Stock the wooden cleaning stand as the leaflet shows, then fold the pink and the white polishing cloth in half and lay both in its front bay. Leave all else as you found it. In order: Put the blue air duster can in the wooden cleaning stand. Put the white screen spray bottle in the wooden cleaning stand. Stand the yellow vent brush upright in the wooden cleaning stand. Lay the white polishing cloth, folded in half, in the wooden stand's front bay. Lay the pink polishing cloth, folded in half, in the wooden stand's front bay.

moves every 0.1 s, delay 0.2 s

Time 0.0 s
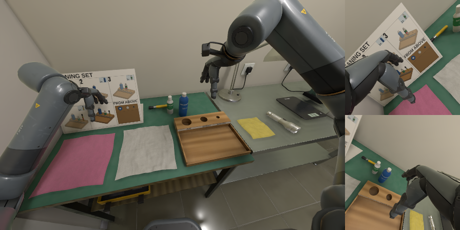C542 R538555352500600500494500600096t517487622i529606624m506607625r482607621e611546292 L420583350501600500507500400096t517513622i529394623m506393625r482393621e391591261

hold
B500500495
B500500483
B500500466
R502500500 L502499500 B500500451
R503500500 L503499501 B500500440
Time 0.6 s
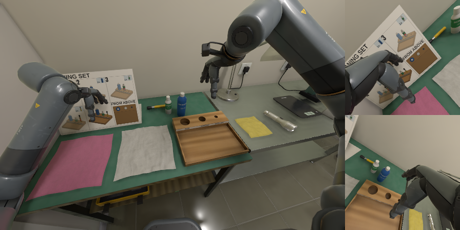C542 R538555352501600500494500600096t517487622i529606623m506607625r482607621e611546293 L420583350501600500507500400096t517513622i529394623m506393625r482393621e391591260

R503500499 B500500434
L501500500 B500500431
B500500432
B500500439
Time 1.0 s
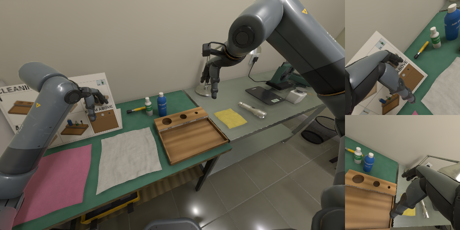C542 R538556352500600500494500600096t517487622i529606623m506607625r482607621e611546292 L420583350501600500507500400096t517513622i529394623m506393625r482393621e391590262

B500500448
R499500500 B500500462
L498500499 B500500478
R498499500
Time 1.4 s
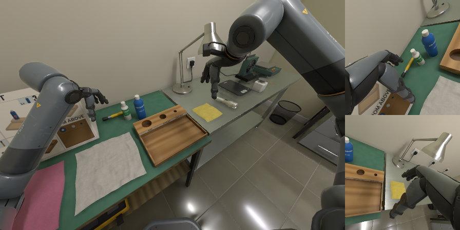C542 R538556352500600500494500600096t517487622i529606624m506607625r482607621e611546291 L420583350501600500507500400096t517513622i529394623m506393625r482393621e391590262

R497499500 L497500499
hold
hold
L501500500
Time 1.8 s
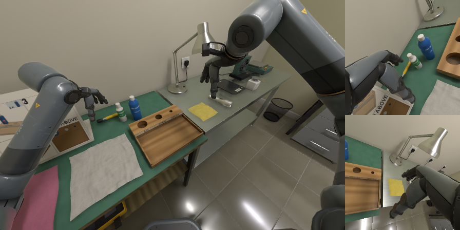C542 R538555352500600500494500600096t517487622i529606623m506607625r482607621e611546292 L420583350501600500507500400096t517513622i529394623m506393625r482393621e391590262

hold
hold
L507498506t500499500i500501500m500501500r500501500
L516495514500501500500t500496501i500504501m500505500r500505500
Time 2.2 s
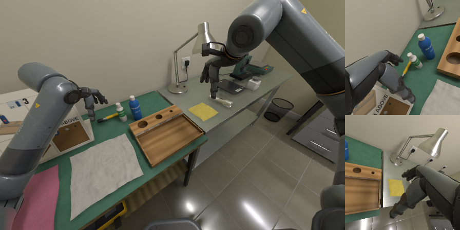C542 R538555352500600500494500600096t517487622i529606624m506607625r482607621e611546292 L420583350501600500507500400096t517513622i529394623m506393625r482393621e391591261

L526492523500502500500i500504501
L533491530500503500500t500495501i499505501m500505500r500505500
L537490534500503500500t500494501m500500501r500503500
L538489535501503500500t500489502i500505501m500501500
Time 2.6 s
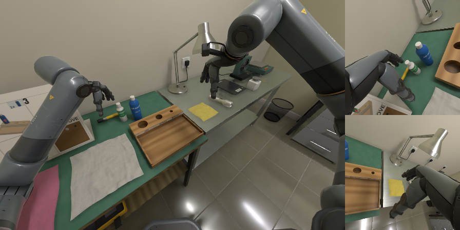C542 R538555352501600500494500600096t517487622i529606623m506607625r482607621e611546292 L428580358501600500505500400095t517509623i529398624m506397625r482398621e393588269

L538489534501503500500t500499500i500501500m500502500
L534490531501502500500r500501500
L526492523501502500500
L517495515
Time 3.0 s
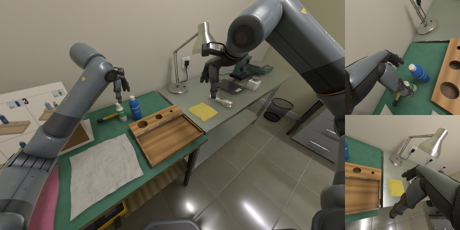C542 R538555352501600500494500600096t517487622i529606623m506607625r482607621e611546292 L444576373500600499500499400085t517502624i528402625m506399625r483400621e402581285

L507498507
hold
L500499500500500500500
L500499500
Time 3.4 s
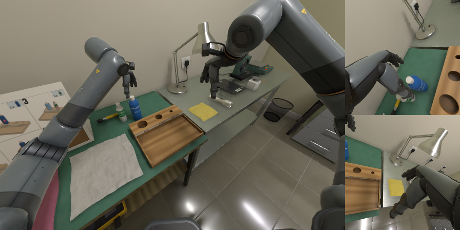C542 R538555352500600500494500600096t517487622i529606623m506607625r482607621e611546292 L450574378500600500499500400088t517505623i528401625m506400625r483400621e409577292

R500500500
L500502500t500496500i500502500m500502500r500503500
L499508500t500491500i499508500m500508500r501508500
L499516499t500487500i499511500m500512500r501512500
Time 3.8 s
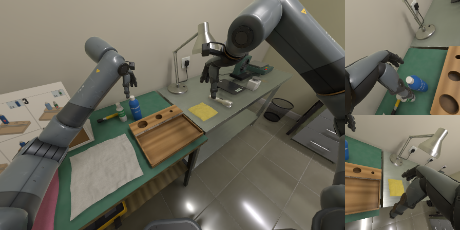C542 R538555352500600500494500600096t517487622i529606623m506607625r482607621e611546292 L450574379500600500499500400088t517505623i528401625m506400625r483401621e409577292

L499525499t500488500i499511500m500512500r501512500
L499531499t500487500i499511500m500512500r501512500
L499533500t500487500i499511500m500512500r501512500
L500532500t500490500i499511500m500512500r501511500
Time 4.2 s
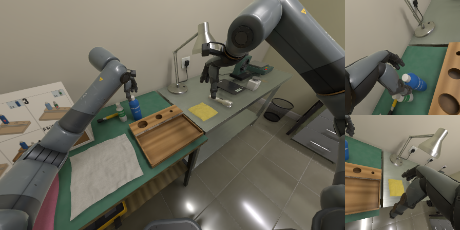C542 R538555352500600500494500600096t517487622i529606624m506607625r482607621e611546292 L450583378500600500499500400062t517492624i527413625m506413625r484413621e408581290

L500526500501500500500t500497500i500502500m500501500r500505500
L500519500t500495499i500501499m500500499r500502500
L500511500t501490499i500503499m500501499r500501500
L500505500i500505499m500503499r500502500
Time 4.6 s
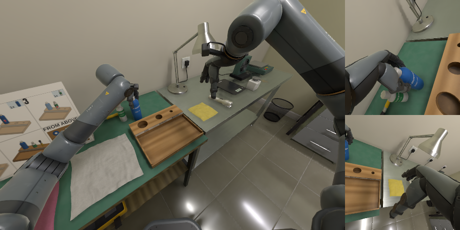C542 R538555352500600500494500600096t517487622i529606623m506607625r482607621e611546292 L450594378500600500499500400047t517485624i526422625m506422625r485425621e407587286

Lt501490499i500506500m500504500
Lt501489499r500502500
Lt501488499i499507500m500504500
Lt501486498i499508499m500505499
L500500500t501485498r500501500
L500491500
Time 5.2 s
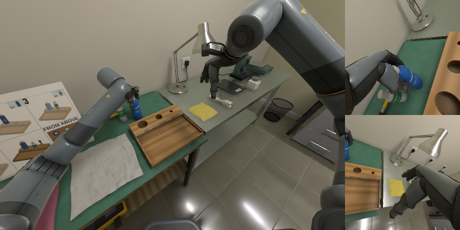C542 R538555352500600500494500600096t517487622i529606623m506607625r482607621e611546292 L450596378500600501499501400045t517483624i526422625m506421625r485427621e407588284

L500480500t501483497i499509499m500506499
L502464498
L504456493500502500500t502481497i499511499m500507499
L507465486500508500500
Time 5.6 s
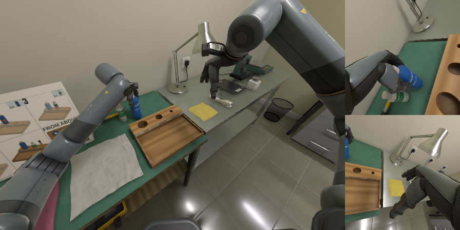C542 R538555352500600500494500600096t517487622i529606623m506607625r482607621e611546292 L450593378500600500499500400045t516483624i526422625m506421625r485428621e407587285

L510481481500515500500t503480496i499512498
L512492476500518500500t503479495i499513497m500508498
L514497473500519500500t503478495m500509498
L515499472500519500500t503477495i499514498
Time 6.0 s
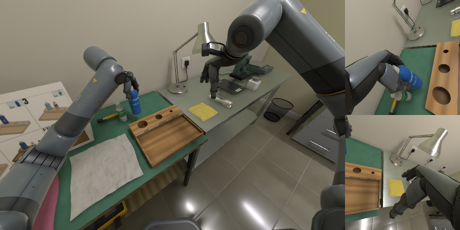C542 R538555352500600500494500600096t517487622i529606623m506607625r482607621e611546292 L454578372500600501483501401044t516482624i526422625m506421625r485428621e407582288

L515499473500518500500t503476494i499515498
L514501476500517500500t503475494
L511504481500516500500
L507509487500510500500t503473493i499517497m500510498
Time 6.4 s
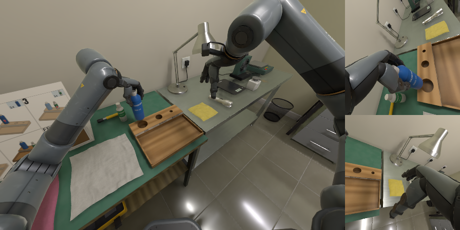C542 R538555352500600500494500600096t517487622i529606623m506607625r482607621e611546292 L460578360500600501456501410044t517482624i526422625m506421625r485428621e404585284

L504512492t503472493
L502508496t503471492i499518496m500511497
hold
Lt504469491i498519496m500512497
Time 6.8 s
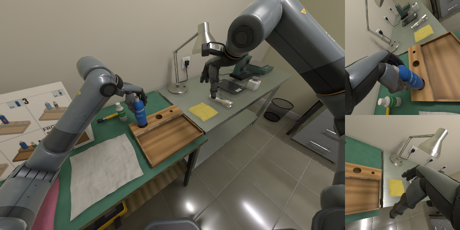C542 R538555352500600500494500600096t517487622i529606623m506607625r482607621e611546292 L463582354500600501446501416044t517482624i526422625m506421625r485428621e403589280

hold
L500500499t504471492i499518497m500511498
L500502499t504472493i499517497
L501503499500500499500t504473493m500510498
L501504499t504474493i499516497
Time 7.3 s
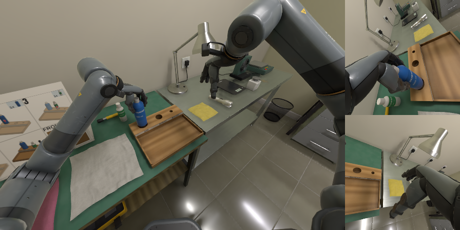C542 R538555352500600500494500600096t517487622i529606624m506607625r482607621e611546292 L463583354500600501446501416044t516481623i526422625m506421625r485428621e403589280

L500505499t503475494
L500505499t503476494
L500505499i499515497
L500505500
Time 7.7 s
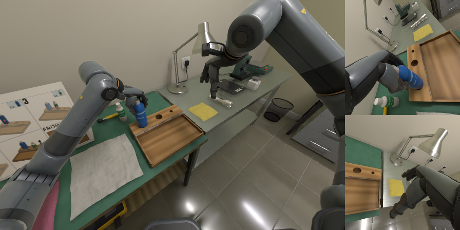C542 R538555352500600500494500600096t517487622i529606624m506607625r482607621e611546292 L463585354501600501446502416044t517482624i526422625m506421625r485428621e403591279

L500505500
L500505500
L500505500
L500505499t503475493i499516497
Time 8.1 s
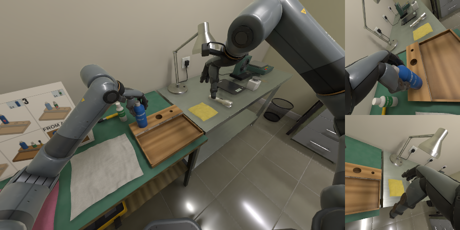C542 R538555352500600500494500600096t517487622i529606623m506607625r482607621e611546292 L463588354501600501446501416044t517482624i526422625m506421625r485428621e403592277

L500505499
L500504500
L500504500t503473493i499517497
L500505500
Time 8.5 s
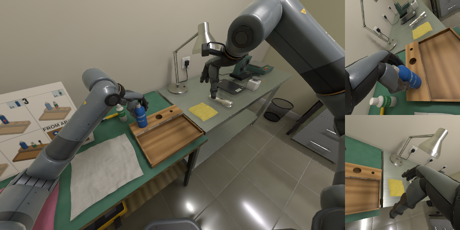C542 R538555352500600500494500600096t517487622i529606623m506607625r482607621e611546292 L463590354501600501446502416044t517482623i526422625m506421625r485428621e402593276

L500505500
L500505500
L500505499
L500505499
